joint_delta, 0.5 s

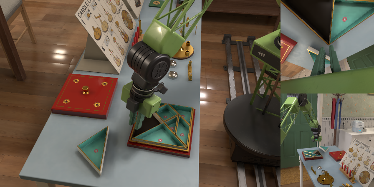R joints -3 42 96 -2 31 -12, 945 40 875, 20 -1 -98, -28 96 -6, 14. Torso joints 554. Base. Camera 1244 540 1574, -39 -61 -69, -84 55 -1

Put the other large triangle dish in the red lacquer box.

R514600273518724146500 B500500500
